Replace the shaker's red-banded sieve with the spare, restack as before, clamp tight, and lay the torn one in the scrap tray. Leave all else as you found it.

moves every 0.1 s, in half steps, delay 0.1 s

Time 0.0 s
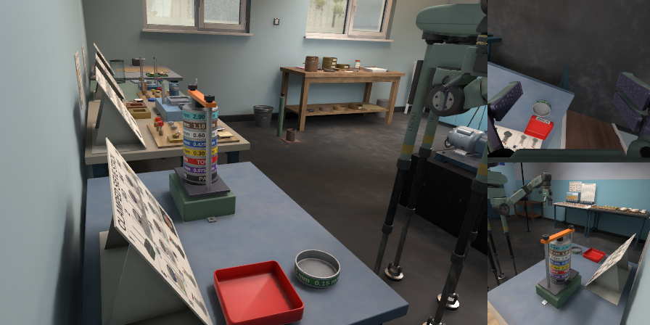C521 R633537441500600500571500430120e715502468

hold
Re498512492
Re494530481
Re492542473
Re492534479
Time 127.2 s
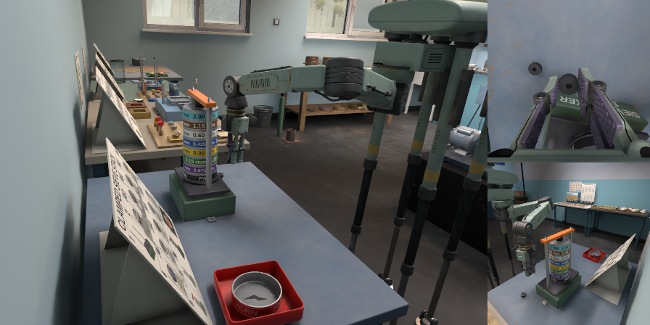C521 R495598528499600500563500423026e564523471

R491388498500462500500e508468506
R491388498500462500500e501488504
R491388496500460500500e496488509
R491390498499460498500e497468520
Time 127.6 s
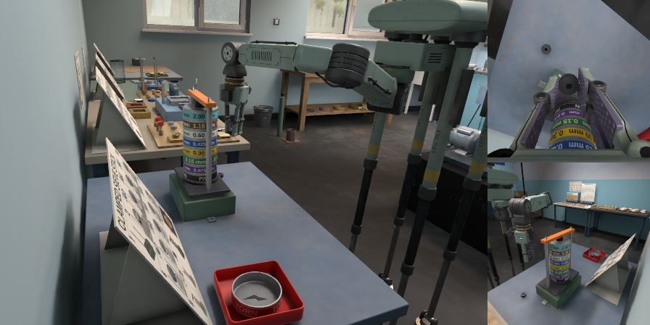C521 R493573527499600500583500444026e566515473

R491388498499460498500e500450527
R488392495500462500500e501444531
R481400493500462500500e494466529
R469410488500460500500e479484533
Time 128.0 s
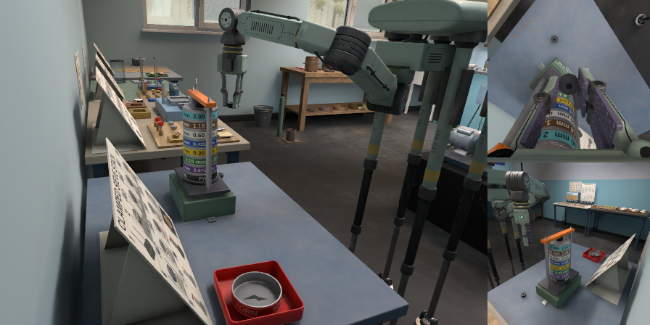C521 R490546526500600500597500474026e565505480

R459428483500460500500
R445446475500462500500
R430458468498460501500
R418476462498462501500
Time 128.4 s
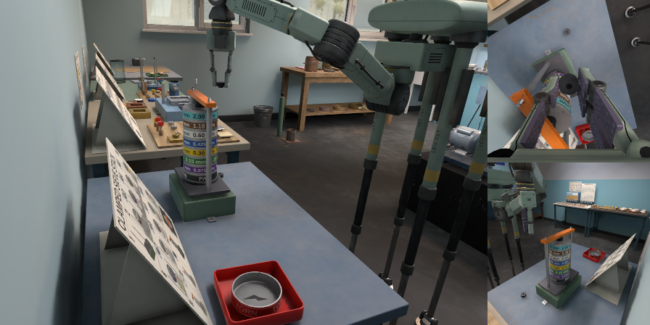C521 R479533521501600501600499503026e558502490

R413490461499464502500
R423498464499470502500
R442502471496478501500
R468502484496488501500
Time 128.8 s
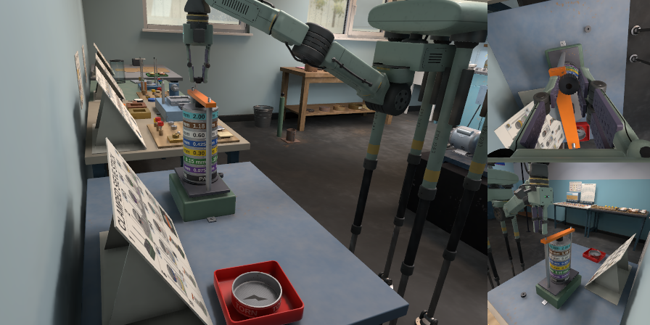C521 R464532514501600501597499525026e546505509

R488502493
hold
hold
hold
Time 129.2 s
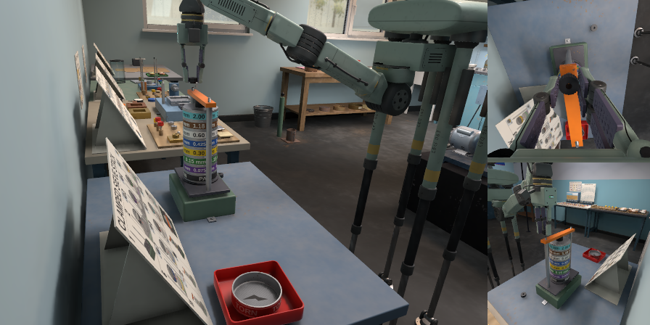C521 R462532513500600500596500527026e545506511

hold
R498510501
R498518501
R500522500
R502520499
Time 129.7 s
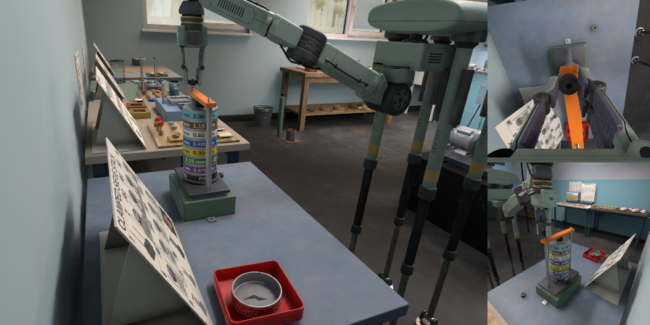C521 R462534513500600500596500527026e545507510

hold
R500504500
hold
hold
R500504500500546500500e503496497
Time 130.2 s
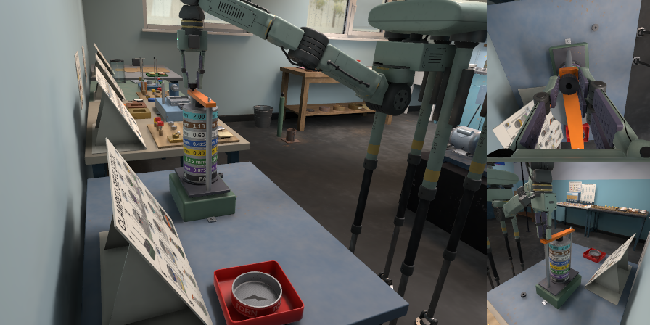C521 R462536513500600500596500527026e546507507

R500504500500594500500
R500504500500610500500
R500504500500614500500
R500504500500616500500e499502498
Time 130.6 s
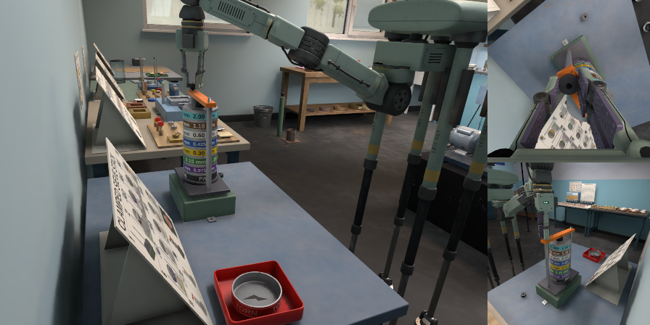C521 R462536513500600500594500465026e546508506

R500504500500616500500
R500504500500614500500
R500504500499614498500
R500504500499616498500e499502502
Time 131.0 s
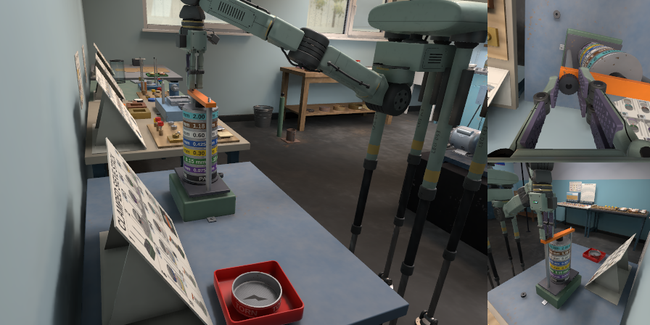C521 R462536513500600500536500407026e546509506

R500504500500616500500
R500504500500614500500
R500504500500616500500
R500504500500614500500e500498500
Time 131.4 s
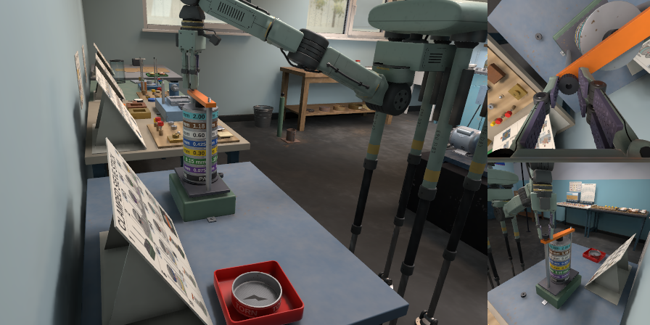C521 R462536513500600500464500407026e546509506

R500504500500614500500
R500504500498614501500
R500504500498614501500
R500502500500616500500
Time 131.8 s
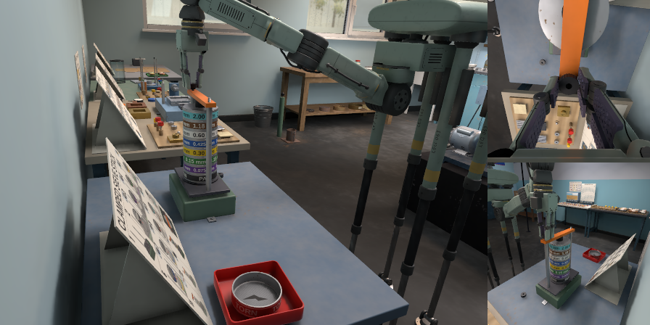C521 R462536513500600500407500463026e546509506

R498502501499612498500e500500506
R500502500500616500500
R500502500500614500500
R500502500500612500500
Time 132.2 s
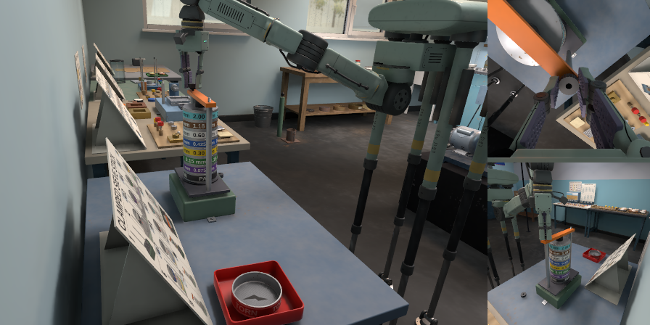C521 R462536513500600500416500554026e545510506

R500502500500600500530e499498502
R500502500500522500500
R500502500500436500500
R500500500500394500500
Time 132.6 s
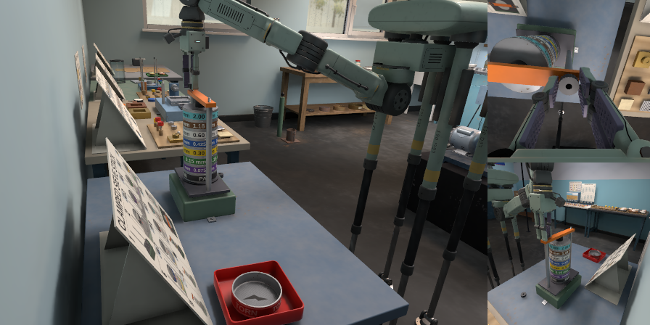C521 R462537513500600500449500586032e545510506

R500500500500388500500e501496502
R498500501500388500500
R500498500500386500500
R500500500500386500500
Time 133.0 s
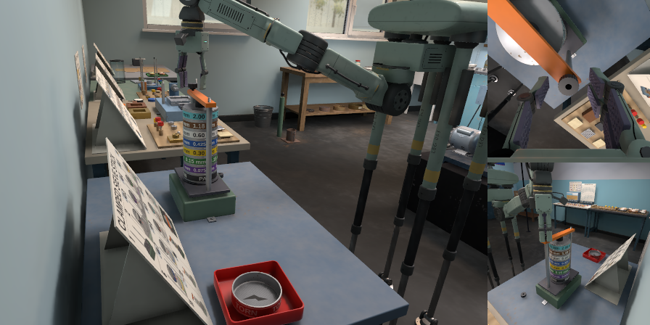C521 R462537513500600500403500523056e545509506

R500500500500388500500e504494499
R500500500500386500500
R502498499500388500500
R500502500502386499500
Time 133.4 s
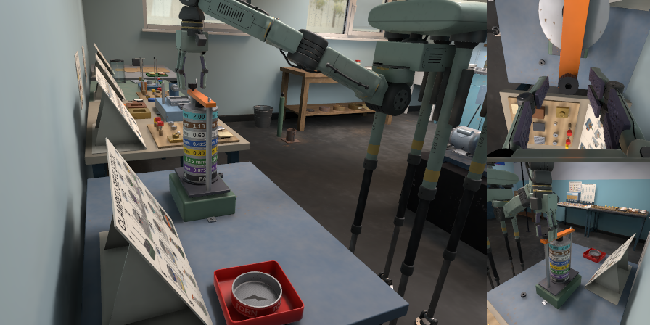C521 R462536513500600500424500435056e546509506

R499502498500386500500e502496499
R500500500500384500500
R500498500500384500500
R500500500500388500500e502498501
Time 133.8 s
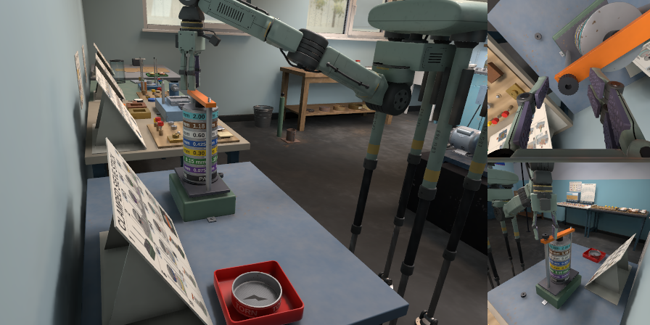C521 R462536513500600500498500400056e546509507

R500502500500388500500
R500500500500386500500
R500500500500384500500e502496501
R500500500500388500500
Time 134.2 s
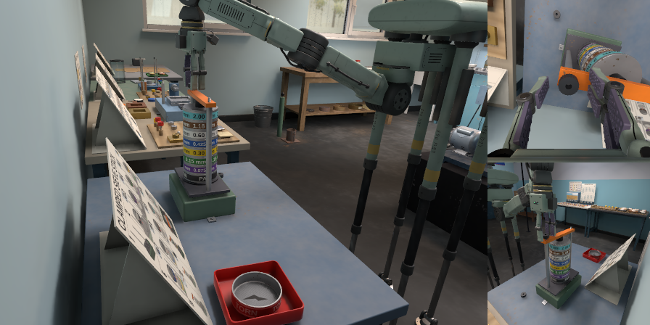C521 R462537513500600500565500424056e546508507

R500500500501390502500
R500500500501386502500e503494497
R500500500500386500500
R501498502500388500500
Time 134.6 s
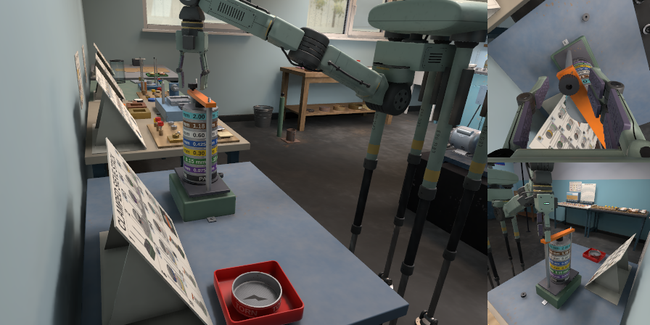C521 R462537513500600500600500508056e546507507

R500500500500388500468
R499500498500386500500e502494501
R500500500500396500500
R500498500500434500500
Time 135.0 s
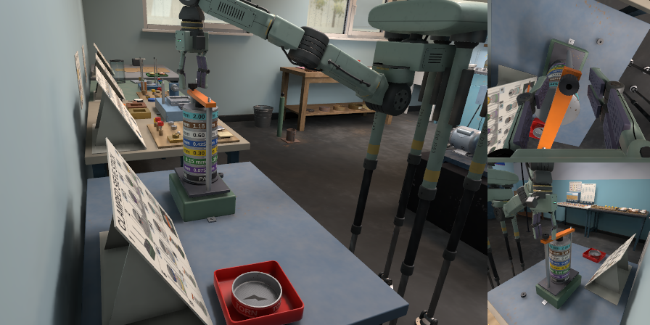C521 R462537513500600500568500573056e546507507

R500502500
hold
hold
hold
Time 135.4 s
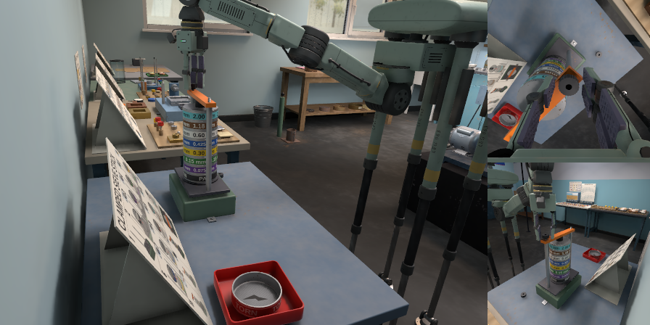C521 R462537513500600500545500589031e546506507

hold
R500500500500546500500
R500500500500592500497
R500500500500612500500e500500500
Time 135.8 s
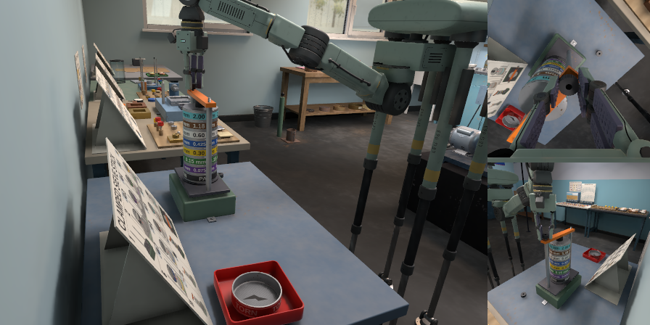C521 R462537513500600500556500583026e546507507

R500500500500614500500
R500500500500614500500
R500498500500614500500
R500498500500612500500e500500500
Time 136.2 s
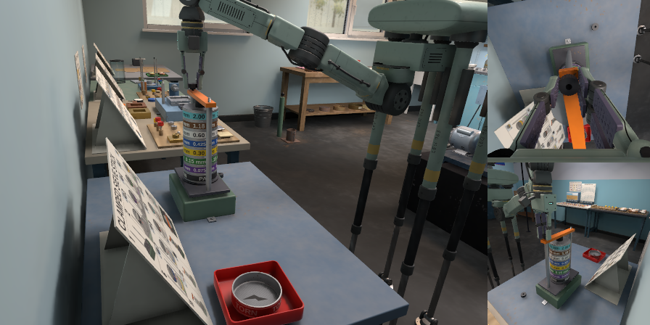C521 R462537513500600500599500514026e546507506

R500498500500614500500
R500498500500612500500
R500498500500614500500e499500502
R500498500500614500500
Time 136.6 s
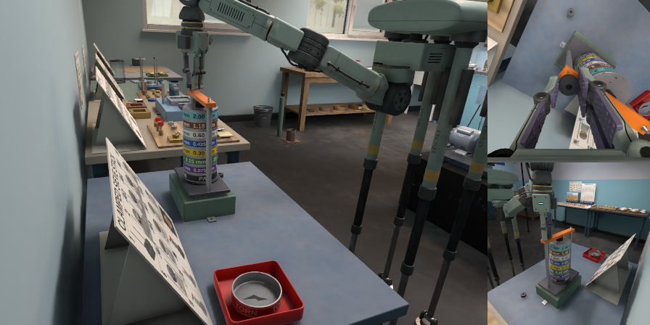C521 R462537513500600500570500429026e546508506

R500498500500612500500
R500498500500612500500
R500498500500612500500e501498502
R500498500500614500500
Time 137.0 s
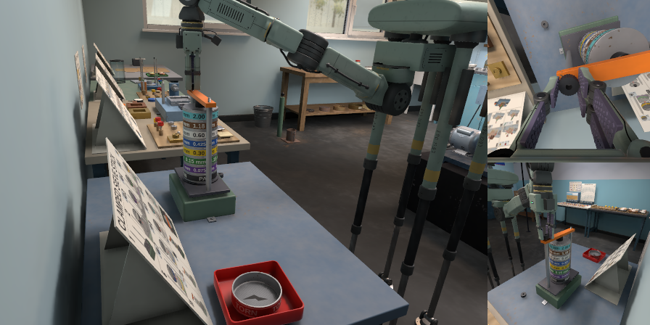C521 R462537513500600500495500400026e546509506

R500498500500614500500
R500498500501614502500
R500498500501614502500e501496498
R500498500500614500500
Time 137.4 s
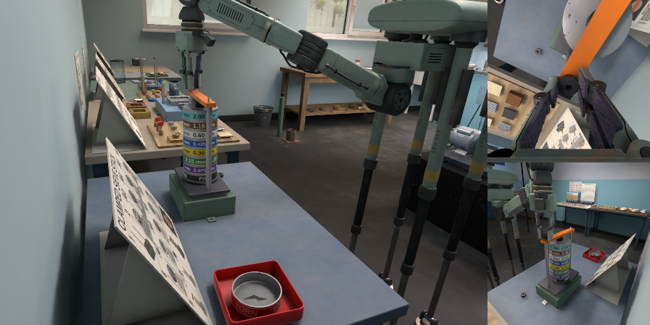C521 R462537513500600500429500429026e546509506

R498498501500614500500
R500498500500612500500
R500498500500612500500
R500498500500612500500e502496499
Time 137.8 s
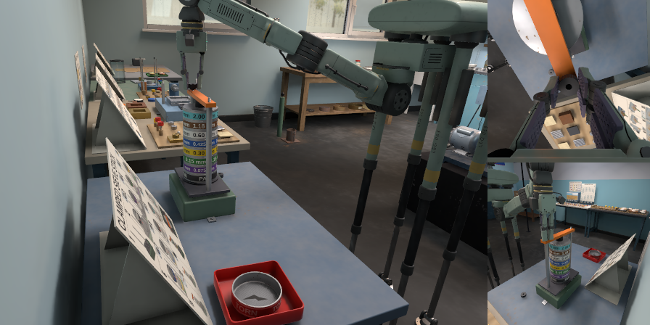C521 R462537513500600500401500516026e545510507

R500498500501612502500
R500498500500612500500
R500498500500596500530
R500498500500522500500
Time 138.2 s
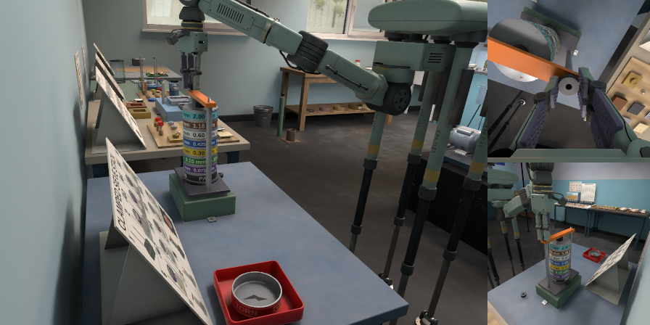C521 R462537513500600500437500577026e545510506

R500500500500436500500e503494503
R500500500500394500500
R500500500500388500500
R500500500500386500500
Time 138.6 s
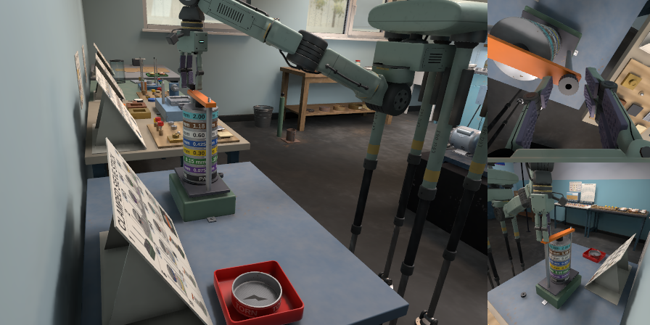C521 R462537513500600500421500561050e545509506

R500500500500388500500e502496499
R500500500500388500500
R500500500500386500500
R500500500500384500500
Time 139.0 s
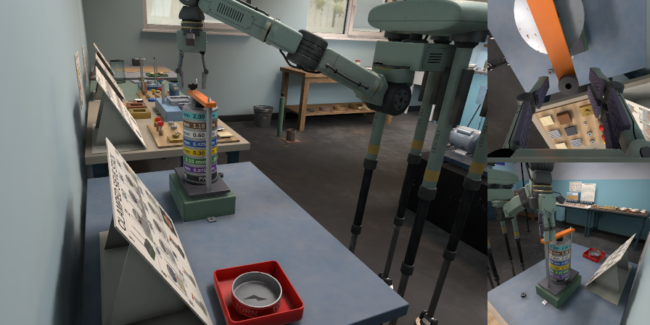C521 R462536513500600500402500482056e545509506

R500500500500386500500e504494501
R500500500500388500500
R500498500500386500500
R500500500501386502500
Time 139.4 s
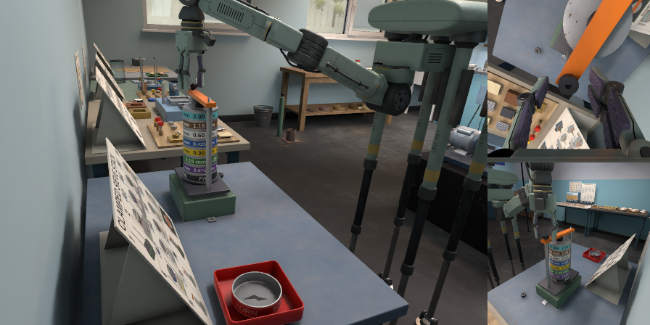C521 R462536513500600500457500410056e545509507

R500502500500388500500e505498496
R502500499500386500500
R501498502500388500500
R500500500500388500500e502498501
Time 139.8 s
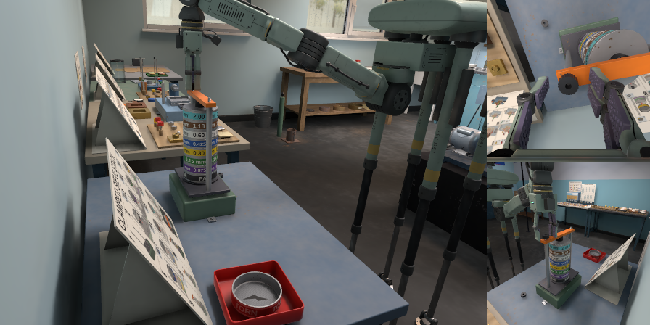C521 R462536513500600500529500404056e546508506

R500502500500388500500
R500500500501388502500
R500500500501386502468e503492497
R499500498500386500500
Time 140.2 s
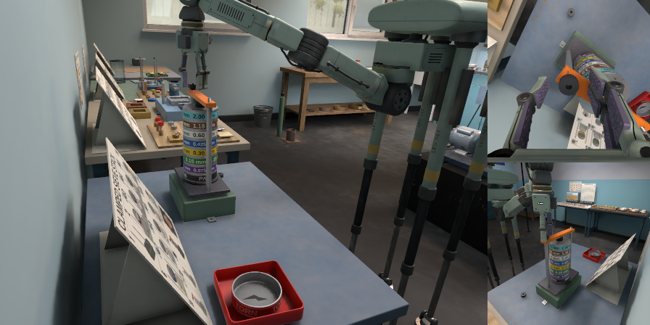C521 R462537513500600500590500457056e546508506

R500498500502396499500
R500500500502432499500
R499500498500474500500
hold
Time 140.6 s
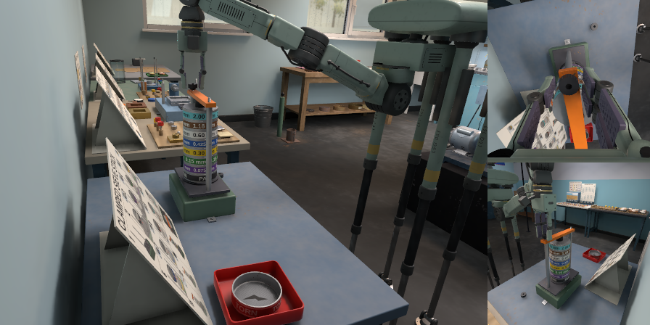C521 R462537513500600500597500525034e546507507

hold
hold
R501500502500500500497
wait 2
R500500500500546500500
R500500500500594500500e501498498
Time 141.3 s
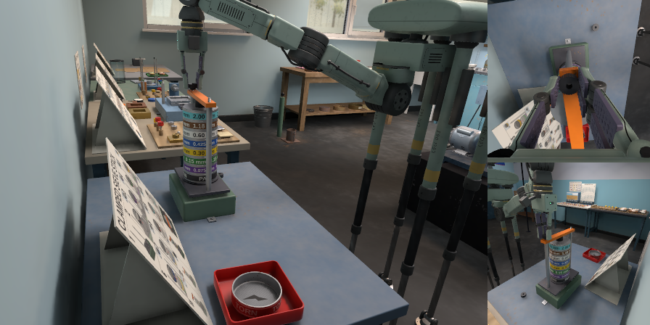C521 R462537513500600500596500527026e546507507

R500500500500614500500
R501500502500612500500
R500500500500614500500
R500500500500614500500e500500500
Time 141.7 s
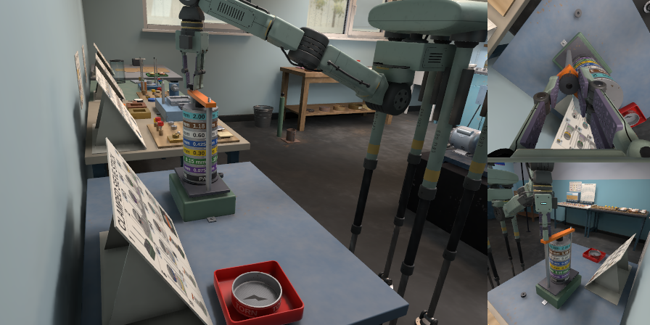C521 R462537513500600500584500445026e546508506

R500500500500614500500
R500500500500614500500
R500498500500614500500
R500498500500612500500e501498502
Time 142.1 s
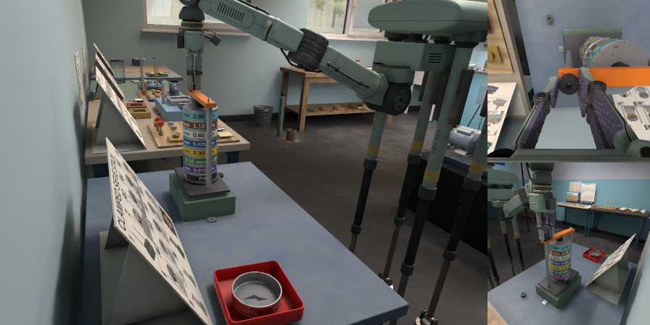C521 R462537513500600500525500403026e546508506

R500498500500612500500
R500498500500614500500
R500498500500614500500
R499498498500614500500e501498504
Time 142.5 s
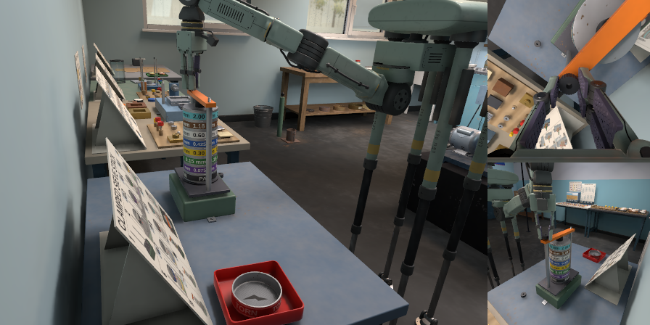C521 R462537513500600500437500422026e545509506

R499498498500614500500
R499498498500616500500
R499498498500614500500
R499498498501612502500
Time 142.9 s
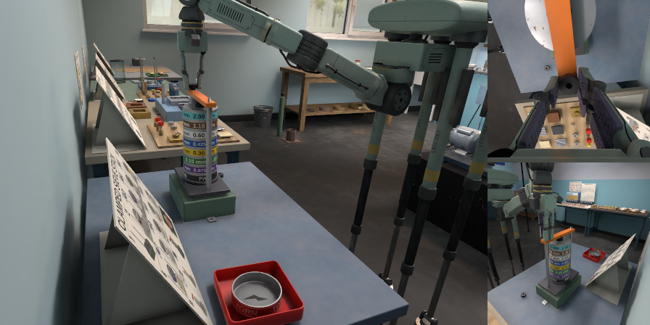C521 R462537513501600500400501495026e545510506

R500498500501614502500e501494498
R498498501500612500500
R498498501500614500500
R498498501501596502530
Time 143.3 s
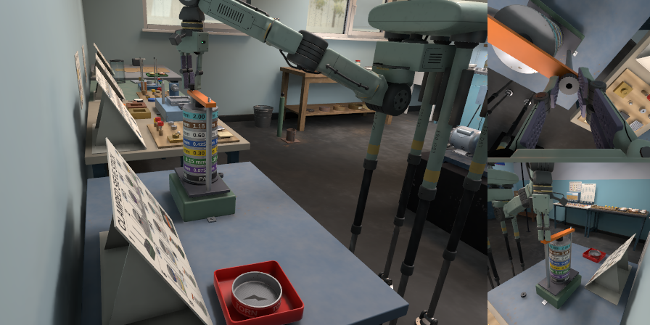C521 R462537513501600500430500571026e545510507

R498498501501520502500
R500498500500438500500e502494499
R500500500500394500500
R499500498500386500500
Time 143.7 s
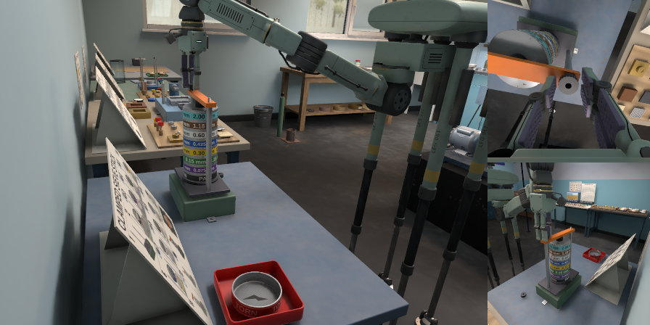C521 R462537513500600500435500576040e545510506

R500500500500386500500
R501500502500384500500e501496502
R500500500500386500500
R499500498500388500500
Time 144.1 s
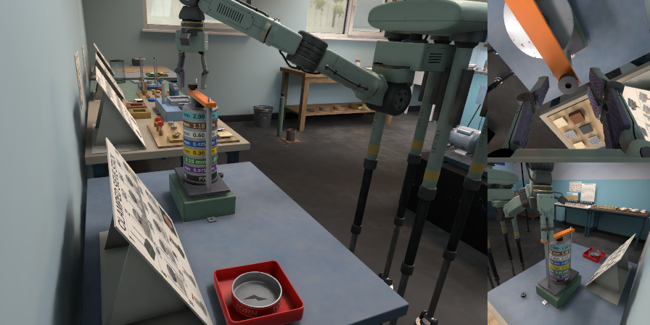C521 R462537513500600500400500502056e545509506

R500500500500386500500e502496499
R501500502500388500500
R502498499500386500500
R500500500502386499500
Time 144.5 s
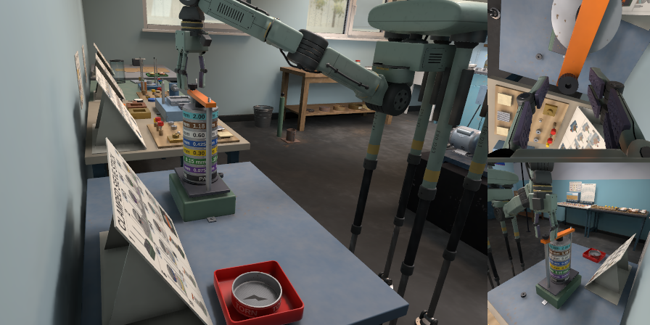C521 R462536513500600500431500427056e546509506

R500502500502388499500e502494501
R500500500500388500500
R500498500500388500500
R500500500500386500500
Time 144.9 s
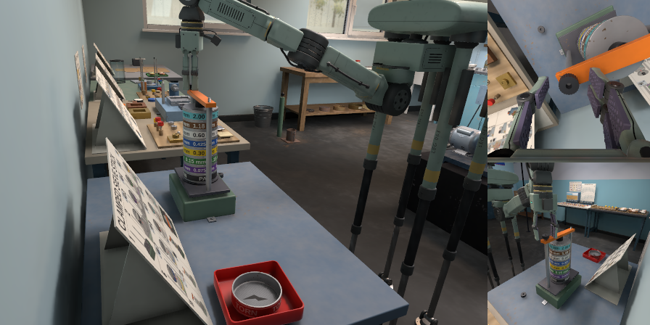C521 R462537513500600500508500400056e546508506

R500502500500388500500e501496498
R500500500500390500500
R500498500500386500500
R500500500500388500500e502496501
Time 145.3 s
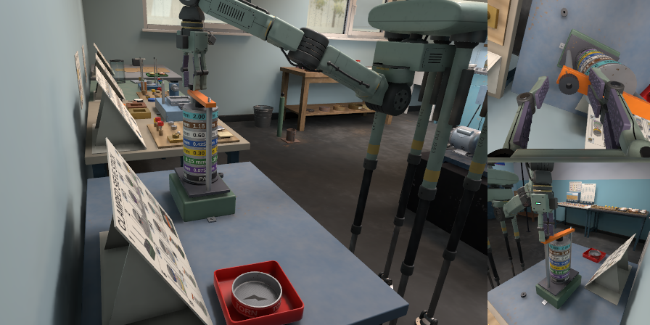C521 R462536513500600500585500447056e546508507

R500502500500386500500
R500500500500388500500
R500500500500386500500
R500500500500386500468e504492501
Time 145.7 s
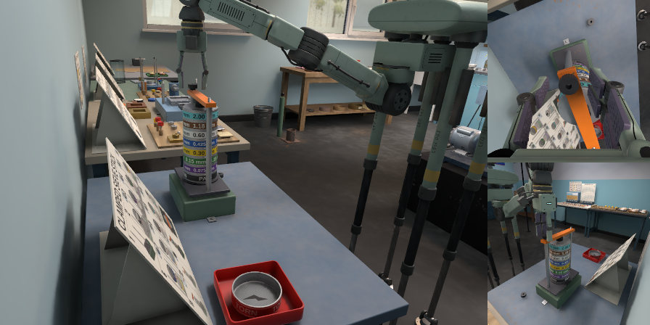C521 R462537513500600500596500528056e546508507

R500500500500388500500
R499498498500392500500
R500500500500432500500
hold
